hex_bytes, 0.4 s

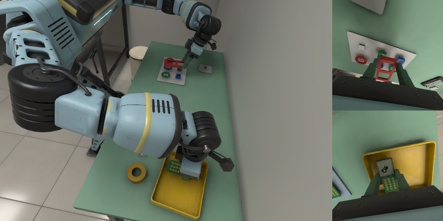R 110 515 217, 2 100 1, -27 1 -96, 41. L 135 481 758, -37 93 3, -6 1 -100, 50. Base. Camera 1313, 6 75 66, 100 -9 0

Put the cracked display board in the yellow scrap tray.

80080688A800800800A75800800800800800800995800800800
